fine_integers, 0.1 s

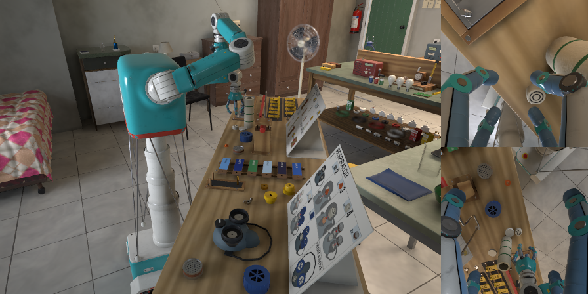R 353 8 401, 1 0 -100, 0 100 0, 126, tips 0 -73 123, 72 0 123, 0 72 123, -72 0 123. L 520 235 87, 1 -2 -100, 95 -33 2, 51, tips 0 32 123, 32 0 123, 0 -32 123, -32 0 123. Base. Camera -135 -1387 707, 29 85 -44, 94 -33 -2
35267,752,40143,-12,31365,10,12610,0,-7256,12322,7237,0,12328,0,7238,12328,-7239,0,12327,51961,23506,8721,25399,18100,-26,5126,0,3236,12308,3230,0,12324,0,-3229,12337,-3228,0,12301,0,0,0

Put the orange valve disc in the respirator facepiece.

35031,-3316,37708,-10,31401,10,12610,0,-7253,12323,7235,0,12329,0,7235,12329,-7235,0,12329,50491,20329,9271,22750,21384,-118,5131,0,3245,12306,3241,0,12318,0,-3240,12331,-3250,0,12291,-5,0,2
